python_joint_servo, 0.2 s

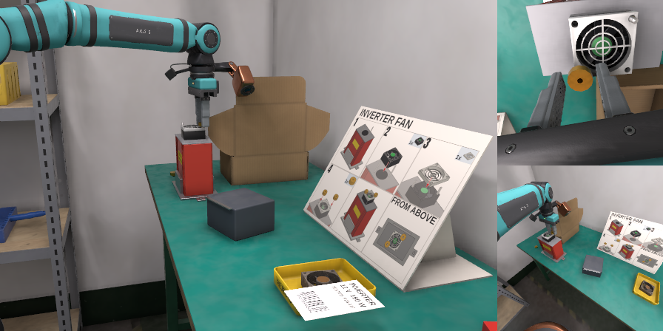R joints 3 5 89 0 85 19, 709 -34 206, 0 0 -100, 37 93 0, 34. Camera -136 -1016 411, 70 67 -25, 69 -72 0
arm.servo_j([0.053, 0.085, 1.561, 0.001, 1.492, 0.330])
arm.gripper.move(0.034)

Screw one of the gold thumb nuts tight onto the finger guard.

arm.servo_j([0.053, 0.087, 1.559, 0.001, 1.493, 0.330])
arm.gripper.move(0.019)
